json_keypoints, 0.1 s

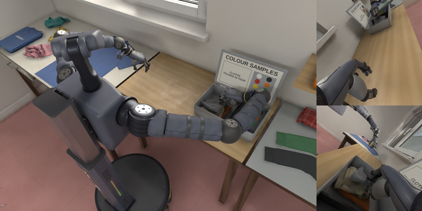R 534 -360 73, 1 36 -93, 4 93 36, 0, tips 17 44 122, 24 58 125, 6 57 124, -10 43 56, -22 42 51. L 501 201 102, 0 -1 -100, -54 84 0, 46, tips 15 -16 124, 24 -77 125, 6 -77 125, -10 -41 65, -21 -39 59. Base. Camera -259 -649 1006, 47 47 -75, 61 -79 -11
{"right": {"points": [532.6, -404.1, 184.5, 533.7, -369.6, 69.1, 534.5, -351.0, 76.4], "thumb": [16.6, 43.6, 121.9], "index": [23.7, 58.4, 125.1], "middle": [5.8, 56.8, 124.1], "ring": [-10.1, 42.9, 55.8], "little": [-21.7, 42.2, 50.9]}, "left": {"points": [501.1, 201.9, 222.2, 483.0, 228.7, 102.0, 518.8, 173.5, 102.3], "thumb": [15.4, -16.4, 124.5], "index": [23.7, -77.4, 125.4], "middle": [6.3, -77.0, 125.3], "ring": [-9.9, -40.7, 65.5], "little": [-21.1, -39.0, 59.4]}, "base": [0.0, 0.0, 0.000]}

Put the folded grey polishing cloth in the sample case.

{"right": {"points": [531.7, -408.2, 180.7, 533.0, -375.9, 64.6, 533.8, -357.2, 71.6], "thumb": [17.2, 57.2, 116.1], "index": [21.8, 49.4, 121.8], "middle": [5.4, 49.0, 120.2], "ring": [-10.6, 42.6, 56.0], "little": [-21.3, 42.2, 50.9]}, "left": {"points": [501.3, 202.0, 222.1, 483.2, 228.8, 102.0, 519.0, 173.5, 102.3], "thumb": [15.2, -16.0, 124.3], "index": [23.6, -77.2, 125.4], "middle": [6.2, -77.1, 125.3], "ring": [-9.9, -40.7, 65.4], "little": [-20.8, -39.1, 58.8]}}
